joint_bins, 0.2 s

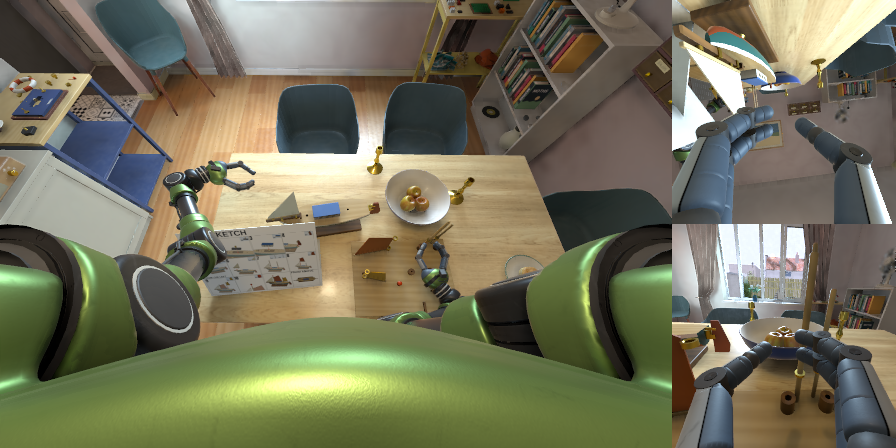R joints 76 -17 79 75 -109 -39, 358 -356 925, 100 -2 4, -3 -99 14, 25, tips 0 -22 145, 12 20 146, -12 20 147. L joints 36 29 49 83 -81 147, 608 329 1014, 6 -93 -35, 98 -1 20, 24, tips 0 21 145, 12 -20 146, -12 -19 146. Torso joints 749. Base. Head 0 66. Camera 92 1 1732, 41 0 -91, 0 -100 0

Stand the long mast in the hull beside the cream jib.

124 133 115 139 138 138 50 128 128 128 128 128 128 128 128 128 128 128 128 128 128 128 47 128 128 128 128 128 128 128 128 128 128 128 128 128 128 128
